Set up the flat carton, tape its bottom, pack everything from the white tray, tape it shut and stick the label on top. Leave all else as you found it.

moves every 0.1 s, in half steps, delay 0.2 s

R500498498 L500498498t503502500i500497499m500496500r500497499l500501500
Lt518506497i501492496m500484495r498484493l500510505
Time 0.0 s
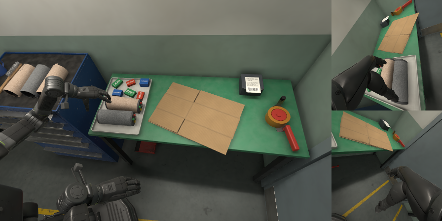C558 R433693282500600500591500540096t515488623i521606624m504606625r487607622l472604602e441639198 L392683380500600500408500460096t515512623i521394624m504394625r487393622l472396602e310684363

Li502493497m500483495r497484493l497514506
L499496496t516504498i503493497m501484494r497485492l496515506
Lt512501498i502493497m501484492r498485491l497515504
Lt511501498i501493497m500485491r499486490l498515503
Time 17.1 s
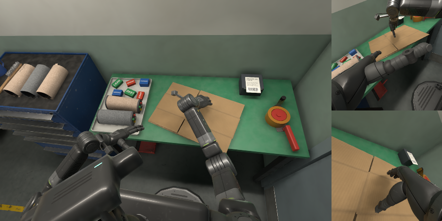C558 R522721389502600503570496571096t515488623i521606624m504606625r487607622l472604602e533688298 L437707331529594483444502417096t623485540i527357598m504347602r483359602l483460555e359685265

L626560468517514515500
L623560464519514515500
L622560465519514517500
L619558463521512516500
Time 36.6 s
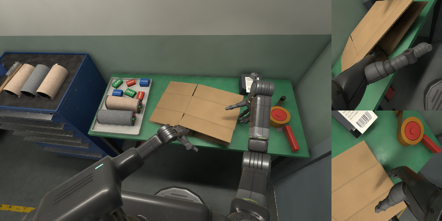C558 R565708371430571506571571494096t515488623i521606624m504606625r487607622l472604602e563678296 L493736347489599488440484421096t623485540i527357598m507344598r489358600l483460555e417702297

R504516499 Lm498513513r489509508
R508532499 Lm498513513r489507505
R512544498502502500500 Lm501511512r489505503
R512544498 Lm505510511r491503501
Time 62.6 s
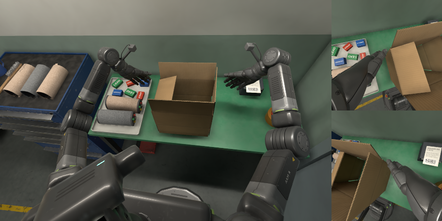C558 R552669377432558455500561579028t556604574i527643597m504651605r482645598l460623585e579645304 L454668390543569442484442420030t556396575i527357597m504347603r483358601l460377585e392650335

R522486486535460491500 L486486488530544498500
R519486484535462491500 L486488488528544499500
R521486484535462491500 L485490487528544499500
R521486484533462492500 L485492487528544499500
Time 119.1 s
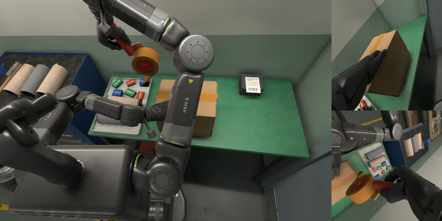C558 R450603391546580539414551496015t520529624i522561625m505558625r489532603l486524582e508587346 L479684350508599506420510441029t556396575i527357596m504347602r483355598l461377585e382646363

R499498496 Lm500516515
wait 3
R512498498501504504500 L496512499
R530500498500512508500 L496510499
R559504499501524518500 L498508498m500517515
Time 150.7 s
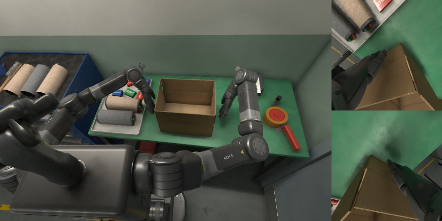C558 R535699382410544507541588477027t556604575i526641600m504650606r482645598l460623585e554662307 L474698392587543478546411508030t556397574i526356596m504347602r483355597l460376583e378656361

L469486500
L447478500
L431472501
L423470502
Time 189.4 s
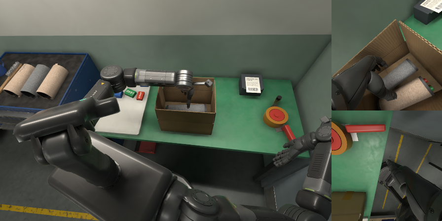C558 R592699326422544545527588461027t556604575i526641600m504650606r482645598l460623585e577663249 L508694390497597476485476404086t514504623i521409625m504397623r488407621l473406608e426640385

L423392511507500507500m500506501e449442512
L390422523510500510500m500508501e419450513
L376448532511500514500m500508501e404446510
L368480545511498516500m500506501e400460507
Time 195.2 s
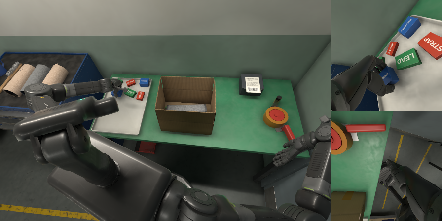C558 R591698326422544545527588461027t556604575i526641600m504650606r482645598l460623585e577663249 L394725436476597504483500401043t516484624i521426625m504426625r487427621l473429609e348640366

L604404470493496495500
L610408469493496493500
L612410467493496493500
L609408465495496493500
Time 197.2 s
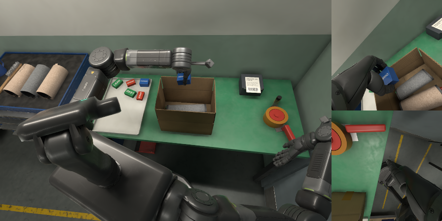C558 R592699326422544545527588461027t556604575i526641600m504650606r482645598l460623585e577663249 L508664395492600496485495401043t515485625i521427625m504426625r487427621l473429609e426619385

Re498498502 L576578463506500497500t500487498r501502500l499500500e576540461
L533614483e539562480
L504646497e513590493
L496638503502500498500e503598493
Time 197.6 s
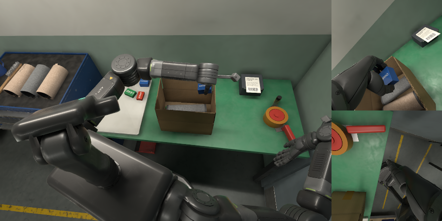C558 R592699326422544545527588462027t556604575i526641600m504650606r482645598l460623585e577661249 L528674386494600500485499401043t515485625i521427625m504426625r488427621l472429609e447622376

L496622499e500600488
L495602497e501586484
L498570498
L498550498
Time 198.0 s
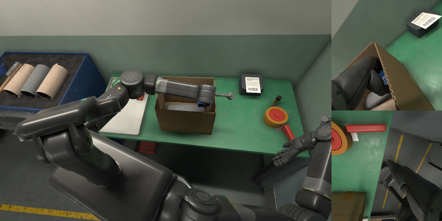C558 R592699326422544545527588461027t556604575i526641600m504650606r482645598l460623585e577663249 L528701386495600500485500401043t515485624i521426625m504426625r488426622l472429609e449641374

L498530500
L496518499
Lt501488498r500502500
hold
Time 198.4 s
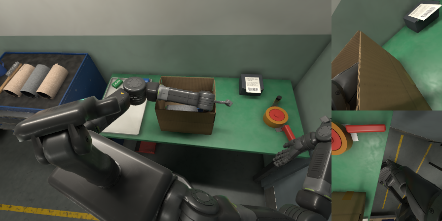C558 R592699326422544545527588461027t556604575i526641600m504650606r482645598l460623585e577663249 L529711386495600501485500401043t515485624i521426625m504426625r488426622l472429609e449650372

hold
hold
L498498500
L498496500t500494500i500503500m500502500r500501500
L498494498t499500500i500501500m500501500r500499500
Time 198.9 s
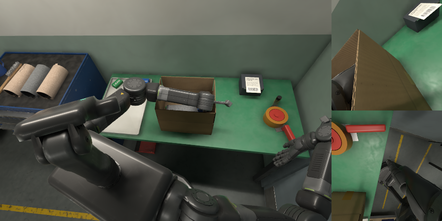C558 R592699326422544545527588461027t556604575i526641600m504650606r482645598l460623585e577663249 L528711386495600501485500401043t515485624i521426625m504426625r488427622l472429609e449650372

L498476498t500501500i500499500m500499500l500499500
L498448498t500501500i500498500m500498500r500498500l500498500
L498410500t500501500i500497500m500497500r500497500l500497500
L496376499t500502500i500497500m500497500r500497500l500496500e503436514
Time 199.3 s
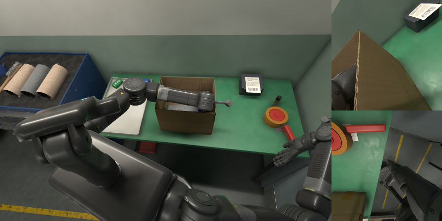C558 R592699326422544545527588461027t556604575i526641600m504650606r482645598l460623585e577663249 L528710386495600501485500401046t515487624i521426625m504426625r488426622l472429609e449650372

L494354501t500507500i500491500m500491500r500489500l500487500e501420514
L492346501t500512500i500486500m500486500r500485500l500481499e502398510
L470366514500500498500t500509500m500487500l500484498e477408519
L429398534501500496500e434432537
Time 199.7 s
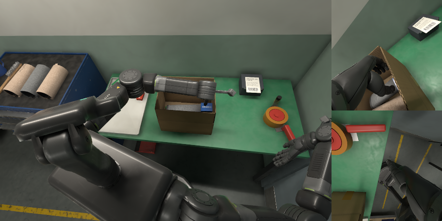C558 R592699326422544545527588461027t556604575i526641600m504650606r482645598l460623585e577663249 L528688387495600501485500401053t515489625i521421626m504421626r488421622l472423610e448638375

L390434555499500494500
L371452569498500490500i500499500
L366466576495500487500
L368478578493502483500e345506530
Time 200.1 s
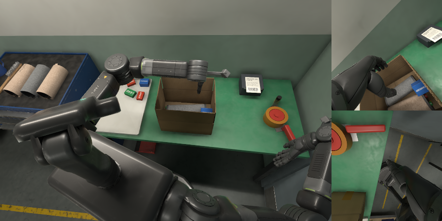C558 R592699326422543545527588461027t556604575i526641600m504650606r482645598l460623585e577662250 L517667392497600502485501401074t515498625i521409625m504409626r488409622l473410609e436624382

L371492580490502481500e342524516
L373506583490502481500
L378526584493500485500
L382542586498500488500
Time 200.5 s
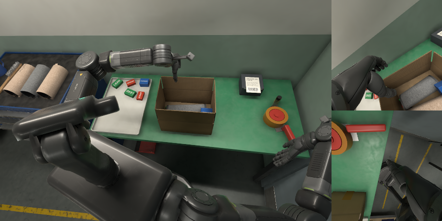C558 R592699326422544545527588461027t556604575i526641600m504650606r482645598l460623585e577662249 L492662408509600497484499401074t515498624i521409626m504408626r488409622l473410609e404626389

L389562580502500491500
L399578578507500497500
L410588574512498500500e436530474
L420600570513496506500
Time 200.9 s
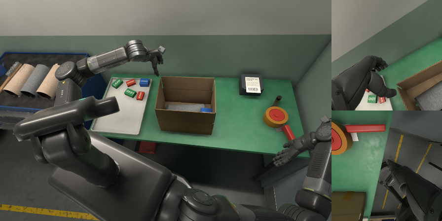C558 R592699326422544545527588461027t556604575i526641600m504650606r482645598l460623585e577663250 L469671425517598494483497401074t515498624i521409626m504408626r488409622l473410609e379635385

L425608567514494510500
L431614566514494512500
L437612565515494513500
L441610562513494516500e512536498
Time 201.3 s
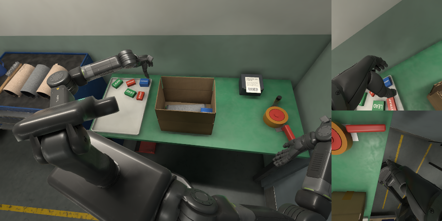C558 R592698326422544545527588461027t556604575i526641600m504650606r482645598l460623585e577663250 L453690440514599503485505401074t515498624i521409626m504408626r488409622l473410609e369641380

L452594550511496514500e516528501
L466568535508496511500
L481538520
L491514508
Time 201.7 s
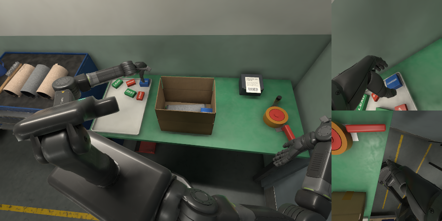C558 R592699326422544545527588461027t556604575i526641600m504650606r482645598l460623585e577663250 L441712452504599511487512401074t515498624i521409626m504408626r488409622l473410609e371648379

L496502501502500502500
hold
hold
L500508500t500498500i500502500m500503500r500502500l500502500
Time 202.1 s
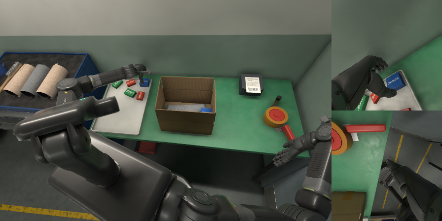C558 R592698326422544545527588461027t556604575i526641600m504650606r482645598l460623585e577663249 L438717455502599513488513402074t515498624i521409626m504408626r488409622l473410609e372650380

L500520500500498498500t500495500i500504500m500505500r500504500l500505500
L500532498i500504500l500504500
L498536498t500496500i500504500m500505500r500504500l499500499
L498536498t500496500i500504500m500505500r500504500l499497498
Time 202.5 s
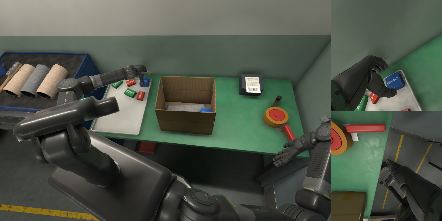C558 R592699326422544545527588461027t556604575i526641600m504650606r482645598l460623585e577663250 L438719455502599514488514402071t515496624i521411626m504411626r488410622l473414610e373651380

L500530498t500496500i500504500m500505500r500504500
L500522498t500496500i500505500m500505500r500505500l499492498
L498512498t500496500i500505500m500505500r500505500
L498504498t500496500i500505500m500505500r500505500
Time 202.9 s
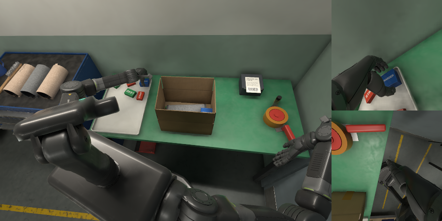C558 R592699326422544545527588461027t556604575i526641600m504650606r482645598l460623585e577663250 L438726455502599513489514402060t515491625i521416626m504417626r488415622l474418611e375655379

Lt500496500i500505500m500506500r500505500
Lt500496500i500505500m500506500r500505500
Lt500496500i500505500m500506500r500505500
Lt500501500i500506500m500500499r500506500
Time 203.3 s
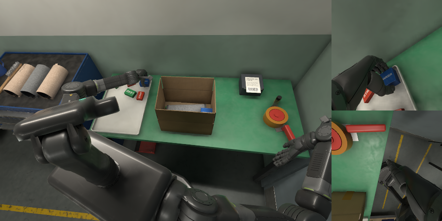C558 R592699326422544545527588461027t556604575i526641600m504650606r482645598l460623585e577663250 L438728455502599513489514402049t515487625i521422626m504423626r488421622l473410609e375656379

Li500506500r500506500
Lt500496499i500501499m500502499r500501500
Lt500489499i500501499m500504500r500501499
Lt500484498i500503499m500505500r500501499
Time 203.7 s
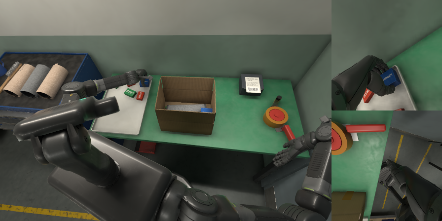C558 R592699326422544545527588461027t556604575i526641600m504650606r482645598l460623585e577663250 L438728455502599513489514402047t516488625i521427626m504425625r488427622l473410609e375656379

L496498499t500487499
Li500506499m500505499r500501500
Lt499488499
hold
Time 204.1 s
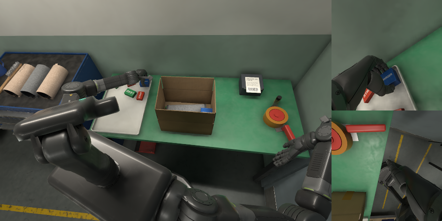C558 R592699326422544545527588461027t556604575i526641600m504650606r482645598l460623585e577663250 L438728455502599513489514402044t516485624i521426625m504426626r488426622l473410609e375656379

hold
L498492498
L498480498
L500442498
L504406491e479452506
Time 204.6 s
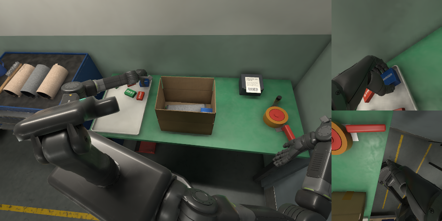C558 R592699326422544545527588461027t556604575i526641600m504650606r482645598l460623585e577663250 L438728455502599513489513402044t516485625i521426625m504427625r488426622l473410609e375656379

L518380468496498501500e479446506
L532376443492498501500e483448505
L541374425488498500500
L540378421488498502500
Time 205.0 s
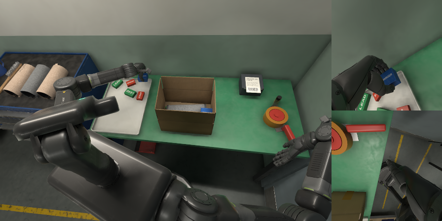C558 R591698326422544545527588461027t556604575i526641600m504650606r482645598l460623585e577663249 L440710451502599512490512401044t516485625i521426625m504427625r488426622l473410609e371648380

L542378419490498502500
L541380417492500500500
L545384414492502500500e523456514
L552390409492502500500e534454518
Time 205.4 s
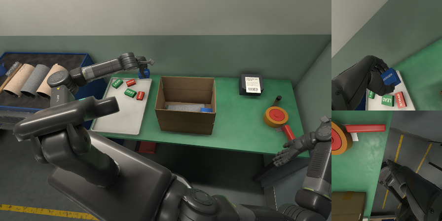C558 R592699326422544545527588461027t556604575i526641600m504650606r482645598l460623585e577663250 L448686436501600506491506401043t515485625i521426625m504427625r488426622l473410609e370640381

L565404404492502500500e553458522
L579422400492504500500e572466525
L592450397492504500500e592474525
L605476397492504501500e608484524
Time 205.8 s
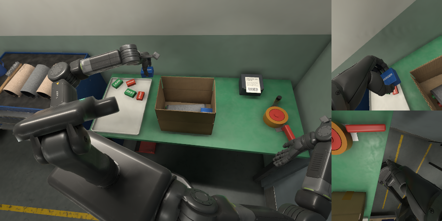C558 R592698326422544545527588461027t556604575i526641600m504650606r482645598l460623585e577663250 L459666418502600501490502401043t515485625i521426625m504427625r488426622l473410609e376632384

L609502400493506503500e621492518
L603528409493506503500e614488509
L570572438e576508502
L531616470e533542500
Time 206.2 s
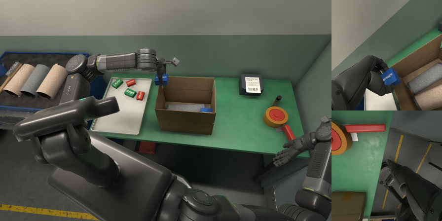C558 R592699326422544545527588461027t556604575i526641600m504650606r482645598l460623585e577663250 L480662397500600496486496401043t515485625i521426625m504427625r488426622l473410609e396628388

L504644491498500500500e506568499
L498644498
L498626498
L497604496
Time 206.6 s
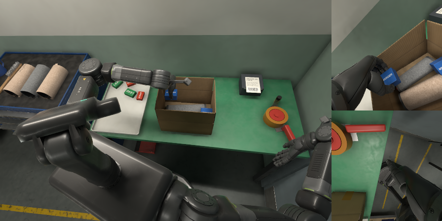C558 R592699326422544545527588461027t556604575i526641600m504650606r482645598l460623585e577663249 L487685392499600495486495401043t515485625i521426625m504427625r488426622l473410609e406634389

L498574498
L498552498
L498532500
L496520501
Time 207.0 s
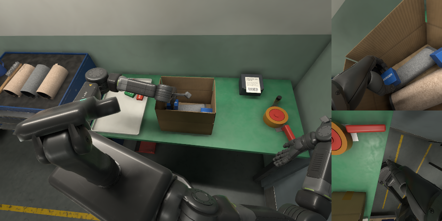C558 R592699326422544545527588461027t556604575i526641600m504650606r482645598l460623585e577663249 L487705391499600495485494401043t515485625i521426625m504427625r488426622l473410609e406646387

hold
hold
hold
L498496498t499491499i500504500
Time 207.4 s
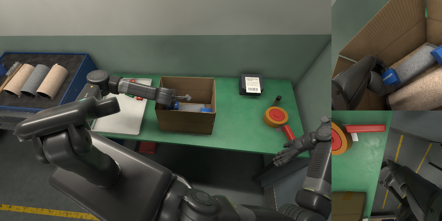C558 R592699326422544545527588461027t556604575i526641600m504650606r482645598l460623585e577663249 L487709391499600495485495401043t515485625i521426625m504427625r488426622l473410609e406649386

L498488498t500497500i500501500m500501500
L498464498t500501500i500499500m500499500r500499500
L498434500t500501500i500499500r500498500l500499499
L498396500t500502500i500498500m500498500r500497500l500498499
L496368501t500502500i500497500m500497500r500497500l500497499
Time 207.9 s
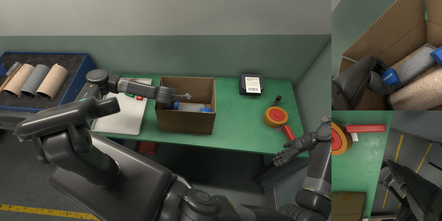C558 R592699326422544545527588461027t556604575i526641600m504650606r482645598l460623585e577663250 L487705391499600495485495401046t516486625i521425625m504426626r488426622l473410609e406648387

L494352501t500505500i500493500m500493500r500493500l499493497e500428508
L483360507502502500500t500510500i500488500m500487500r500487500l500493497e489426506
L446392527506506499500i500489500m500488500r500487500l499490496e443442503
L406432551508512499500t500505500l499493497e391468494
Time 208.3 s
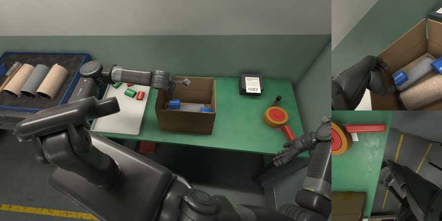C558 R592698326422544545527588461027t556604575i526641600m504650606r482645598l460623585e577663250 L486679392499600495485495401055t515490625i521420625m504421626r488420622l473408608e406637388

L381472568508514499500i500497500l499495498e358492482
L373504573506514499500l499499500e356508468
L381540570500514500500l500502501e366522458
L393564567496516499500l500503501e383526451
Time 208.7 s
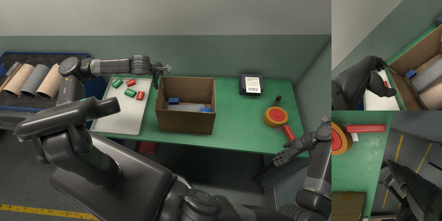C558 R592698326422544545527588461027t556604575i526641600m504650606r482645598l460623585e577663250 L469668402500600500478500403071t515497625i521411625m504411626r488409622l472401605e388629387

L402584563494516499500l500503502e401526450
L408596560494514501500l500503501
L409602558496514501500l500504502
L411602556498516500500
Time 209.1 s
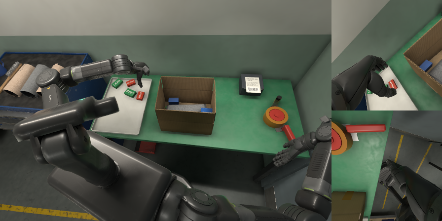C558 R592698326422544545527588461027t556604575i526641600m504650606r482645598l460623585e577663250 L448681416500600497467497406071t515497625i521411625m504410626r488409622l472404607e363634378

L410602554500516498500
L412602551504514497500
L413600547506514499500
L418594542508512499500
